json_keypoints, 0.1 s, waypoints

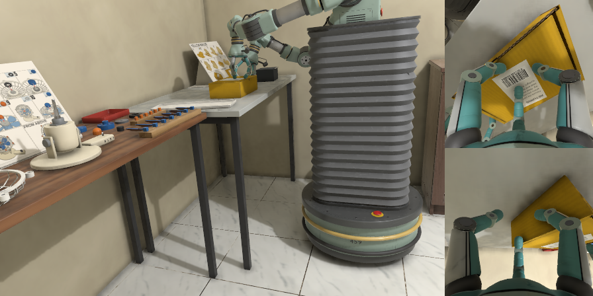R 600 -138 817, 33 32 -89, -11 95 31, 61, tips 0 -39 146, 34 19 146, -34 19 147. L 562 36 852, 2 12 -99, 15 98 12, 50, tips 0 34 146, 29 -17 147, -28 -16 147. Base. Camera -54 1654 1029, 40 -87 -30, -92 -39 -10
{"right": {"points": [560.7, -176.7, 923.4, 604.3, -176.2, 804.3, 595.2, -99.2, 829.2], "thumb": [0.0, -38.7, 146.5], "index": [33.6, 19.1, 146.5], "middle": [-33.9, 19.0, 146.6]}, "left": {"points": [560.3, 22.0, 971.4, 567.7, 70.6, 856.4, 557.0, 1.4, 848.0], "thumb": [0.0, 33.8, 146.3], "index": [28.7, -16.8, 146.7], "middle": [-28.2, -16.4, 146.5]}, "base": [0.0, 0.0, 0.000]}

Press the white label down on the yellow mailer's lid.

{"right": {"points": [561.8, -176.4, 922.3, 605.1, -175.5, 803.2, 596.0, -98.3, 828.5], "thumb": [0.0, -38.9, 146.3], "index": [33.3, 19.7, 146.4], "middle": [-33.4, 20.2, 146.6]}, "left": {"points": [560.5, 22.6, 964.8, 567.9, 71.4, 849.8, 557.3, 2.1, 841.4], "thumb": [0.0, 33.9, 146.2], "index": [28.7, -17.0, 146.8], "middle": [-28.7, -16.9, 146.7]}, "base": [0.3, -0.2, 0.000]}
